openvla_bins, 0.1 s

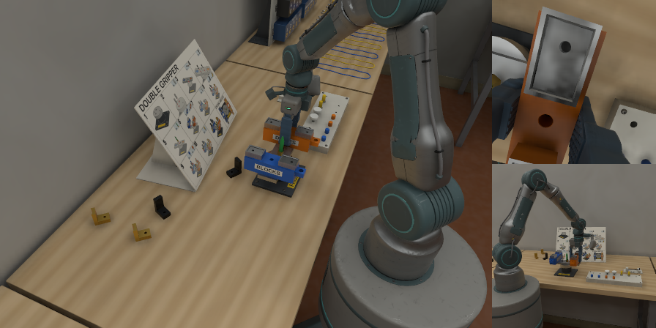R 135 -96 1203, -4 74 67, 40 -60 69, 44. Base. Camera 1695, 3 -74 -67

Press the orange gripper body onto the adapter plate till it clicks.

128 124 126 128 128 128 95 128 128 128
